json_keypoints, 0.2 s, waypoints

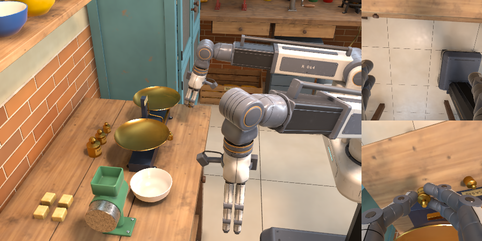R 648 -179 115, 22 -5 -97, 20 98 0, 9, tips 0 -13 145, 12 10 146, -12 15 147. L 462 520 284, 0 0 -100, 0 -100 0, 126, tips 0 75 145, 12 -74 147, -12 -74 147. Camera 479 1120 896, 14 -82 -55, -99 -15 -1
{"right": {"points": [621.4, -173.1, 232.0, 645.3, -192.7, 115.2, 651.0, -164.5, 115.2], "thumb": [0.0, -13.2, 145.2], "index": [11.5, 10.4, 146.2], "middle": [-11.5, 14.8, 146.8]}, "left": {"points": [461.9, 520.1, 404.0, 461.7, 447.0, 284.0, 461.6, 593.1, 283.9], "thumb": [0.0, 75.2, 145.4], "index": [11.5, -74.1, 146.5], "middle": [-11.5, -74.1, 146.5]}}

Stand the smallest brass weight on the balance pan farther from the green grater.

{"right": {"points": [643.5, -177.9, 275.8, 667.9, -193.7, 159.0, 672.3, -174.2, 159.0], "thumb": [0.0, -2.9, 140.8], "index": [11.5, 3.8, 144.0], "middle": [-11.5, 5.0, 142.9]}, "left": {"points": [461.9, 520.0, 403.9, 461.8, 446.9, 283.9, 461.7, 593.0, 283.9]}}
